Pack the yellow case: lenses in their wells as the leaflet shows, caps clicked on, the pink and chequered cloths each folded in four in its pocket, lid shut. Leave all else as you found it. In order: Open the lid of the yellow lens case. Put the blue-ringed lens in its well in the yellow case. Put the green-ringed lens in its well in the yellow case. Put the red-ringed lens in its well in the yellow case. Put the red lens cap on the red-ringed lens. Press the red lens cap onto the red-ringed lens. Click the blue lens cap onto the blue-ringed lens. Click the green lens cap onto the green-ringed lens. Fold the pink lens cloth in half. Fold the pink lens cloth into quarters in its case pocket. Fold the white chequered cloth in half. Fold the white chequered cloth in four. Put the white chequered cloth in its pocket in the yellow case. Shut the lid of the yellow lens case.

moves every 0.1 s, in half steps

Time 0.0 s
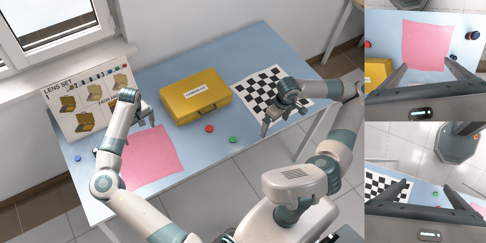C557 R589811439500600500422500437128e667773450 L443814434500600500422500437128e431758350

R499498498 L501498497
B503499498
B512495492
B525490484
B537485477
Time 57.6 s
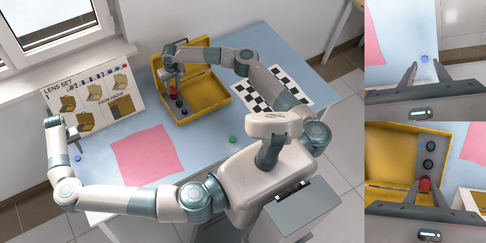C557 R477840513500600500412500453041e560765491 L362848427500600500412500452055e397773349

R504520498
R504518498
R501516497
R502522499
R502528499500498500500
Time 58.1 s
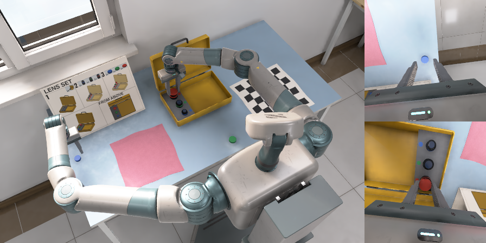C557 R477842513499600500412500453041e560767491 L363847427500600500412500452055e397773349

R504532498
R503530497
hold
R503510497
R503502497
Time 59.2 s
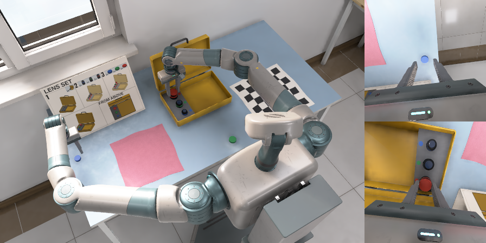C557 R477843513500600500412500452041e560767491 L362848427500600500412500452055e397773349

R504482498500500500500
R504468498
R504462498
R504470498
hold
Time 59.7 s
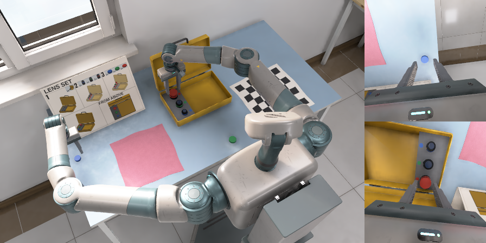C557 R477838513500600500412500452051e560764491 L362847427500600500412500452055e397773349

hold
hold
R502498499500500500460
R502498499500500500460
R502498499500500500460
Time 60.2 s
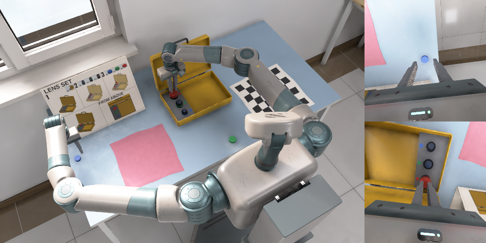C557 R477838513500600500412500452000e560764491 L362848427500600500412500452055e397773349

R504498498500500500487
R504500498
R504506498
R504514500
R502518499
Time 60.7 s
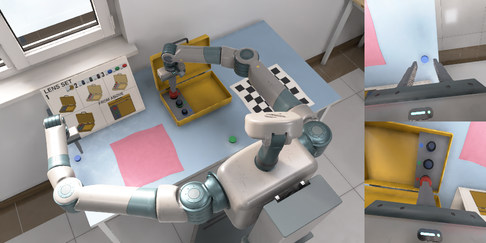C557 R477839513500600500412500452000e560765491 L362848427500600500412500452055e397773349

R502518499
R502516499
R504514498
R504518498
R504524498
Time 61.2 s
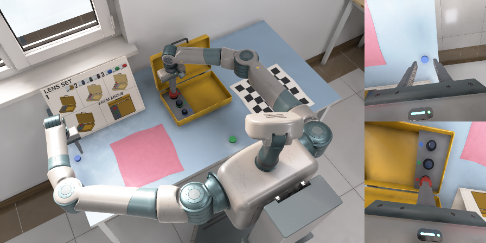C557 R477841513500600500412500452000e559766491 L362847427500600500412500452055e397773349

R504528498
R504532498
R504534498
hold
R504520498
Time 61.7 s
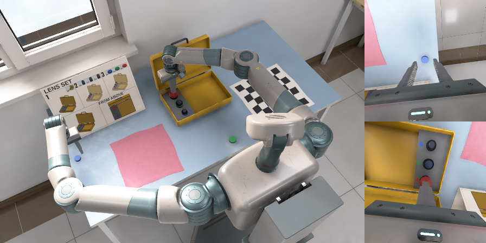C557 R477841513500600500412500452000e559767490 L363847427500600500412500452055e397773349

R504506498
R504502498
hold
hold
hold
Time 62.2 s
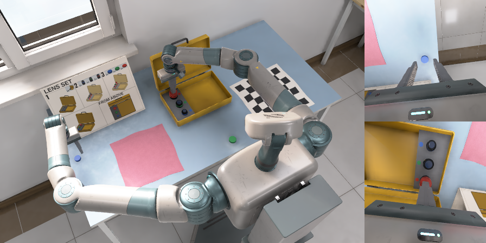C557 R477841513500600500412500452000e559766491 L362848427500600500412500452055e397773349

hold
R504486498 L504520498
R504472498 L506544498
R504470498 L506556498
L504548498
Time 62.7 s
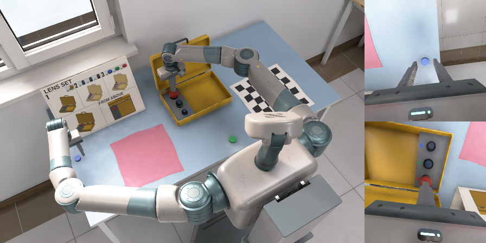C557 R477838513500600500412500452000e560764491 L363855427500600500412500452055e398775349

L504528498
hold
hold
hold
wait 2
L502498499500500500461
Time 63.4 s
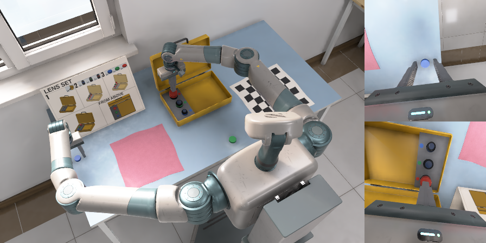C557 R477838513500600500412500452000e560764491 L363857427500600500412500452050e398777349

hold
hold
hold
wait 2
R520476500 L507480501
R541458500 L515464504
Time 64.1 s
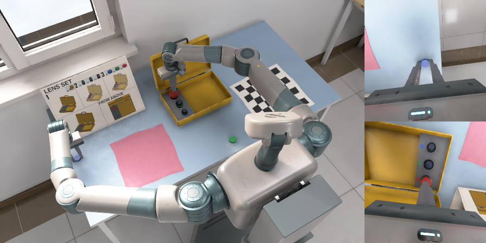C557 R478836513500600500412500452000e560764491 L363856427500600500412500452029e398777349

R577446501 L542452517
R603454501 L573456532
R623472503 L602466545e501492523
R632486503 L617476554e504496533
R636496502 L624482555e505496541
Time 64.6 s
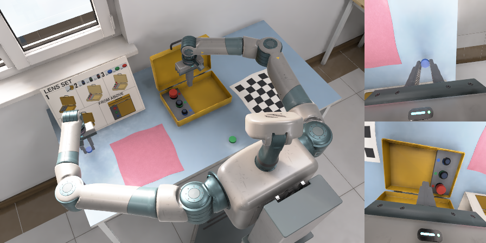C557 R501829514500600501412500452000e583759499 L381849435499600500412499452029e398774351

R635500500 L626484554
R635500500 L627482556
R635500500e627494506 L627482556
R636500502e626496500 L627482556
R634498503 L627482556
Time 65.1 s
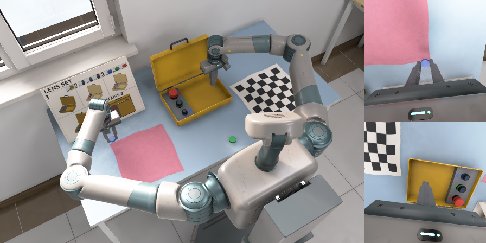C557 R530829515500600501412500452000e612758502 L407846448499600500412499452029e399775361

R634498503 L627482556
R634500503 L627484556e526498585
R634500503 L626484554
R633498501 L626482554
R627498501 L626482554
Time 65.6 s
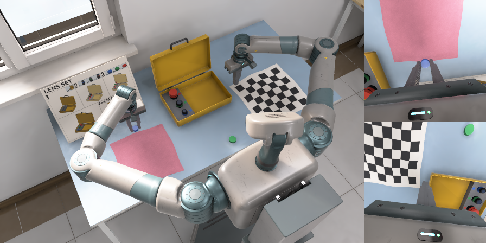C557 R559829516500600500412500452000e640759498 L435842460500600500412500452029e405775378

R618498501e603500462 L624482555
R598500501e583500466 L624484555
R574498500e560498472 L624484555
R543498499 L624484555
R519498498 L624486555e567500593
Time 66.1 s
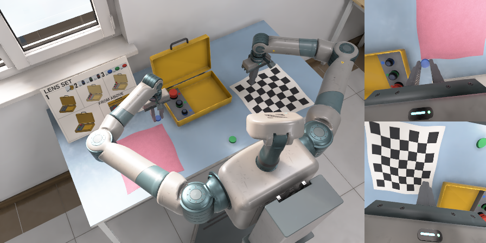C557 R576830516500600500412500452000e657759491 L462839472500600500412499452029e416775398

L622480556
L622482554
R500500496 L618486551
L610490548
L583506536
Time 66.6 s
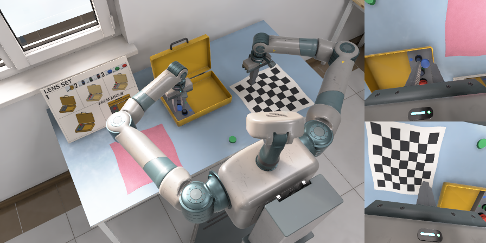C557 R577829516500600500412500452000e658758491 L488836484500600499412499452029e432774417

L553522521
L523524507
hold
hold
hold
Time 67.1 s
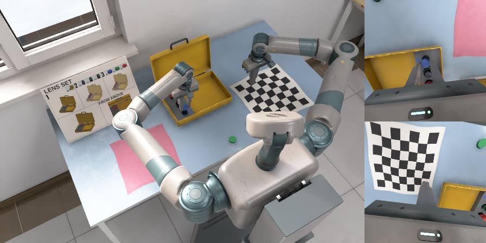C557 R577829516500600500412500452000e658758491 L492840487500600500412500452029e438776421

hold
hold
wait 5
R498496496 L498498494
R496496495 L496498495
hold
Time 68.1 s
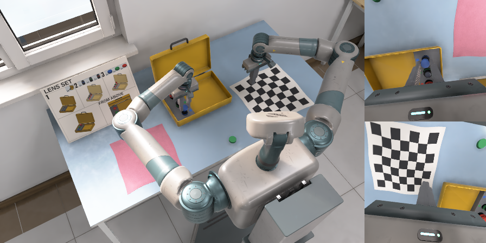C557 R577829516500600500412500452000e658758491 L492840486500600500412500452029e437776421

hold
hold
hold
L500508496
L498518494
L498524494
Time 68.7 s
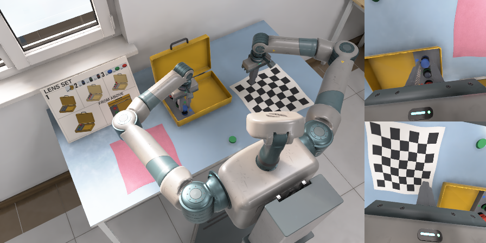C557 R576829516500600500412500452000e657758491 L492841486500600500412500452029e437777421

L498524494
L498520496
L498518496
L499516498
L499518498
